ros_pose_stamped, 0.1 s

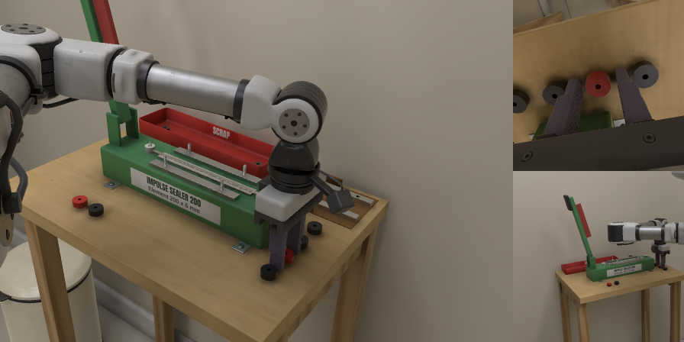R 637 -130 16, 0 0 -100, -99 16 0, 36. Base. Camera 76 -327 487, 79 36 -49, 43 -90 5
pose: {position: {x: 0.6374, y: -0.1302, z: 0.0162}, orientation: {x: 0.648, y: -0.762, z: 0.001, w: 0.000}}
gripper: {position: 0.0359}
base: {forward: 0.0000, left: 0.0000, turn_left: 0.000}

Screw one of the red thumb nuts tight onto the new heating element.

pose: {position: {x: 0.6375, y: -0.1301, z: 0.0165}, orientation: {x: 0.647, y: -0.762, z: 0.001, w: 0.000}}
gripper: {position: 0.0011}
base: {forward: 0.0000, left: 0.0002, turn_left: 0.000}
